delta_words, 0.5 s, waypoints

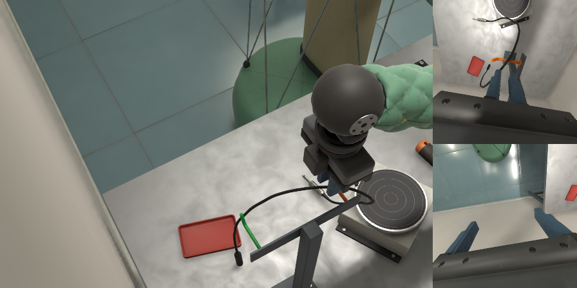R -211 565 1025, 0 100 0, 53 0 -85, 110. L 127 771 423, 0 100 0, 45 0 -89, 16. Camera 1113, -5 84 54, 100 6 0

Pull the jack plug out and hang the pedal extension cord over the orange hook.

R right 0 tipaway 0 L left 1 up 8 away 1
